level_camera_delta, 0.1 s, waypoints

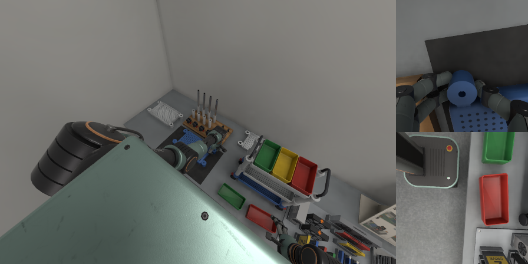R 283 691 -59, -11 99 12, 52 -5 85, 126, tips 0 -92 134, 12 92 135, -12 91 135. L 113 857 432, -4 100 3, -76 -1 -65, 24, tips 0 22 145, 12 -21 145, -12 -18 145. Base. Head 37 55. Camera 878, 0 82 57, 100 0 0

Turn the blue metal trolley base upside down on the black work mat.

R499500500500499500500t500506505i500494504m500493505 L500484500500500499499t500499499i500500500m500500500 B500501500 E499500
